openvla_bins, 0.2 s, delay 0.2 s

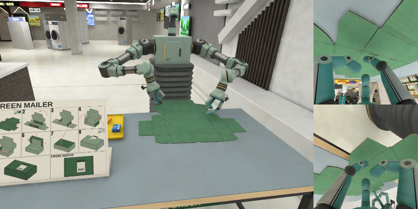R 7 -14 1342, 31 90 32, 88 -40 27, 10, tips 0 0 147, 17 9 109, -16 9 108. L 327 49 1211, -39 92 10, 83 39 -39, 11, tips 0 2 148, 16 -9 108, -17 -10 108. Base. Camera 553, 2 -92 -39

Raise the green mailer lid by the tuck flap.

124 132 149 136 138 130 17 128 128 128 128 128 128 128 128 128 127 139 102 118 135 138 18 128 128 128 128 128 128 128 128 128 128 128 128
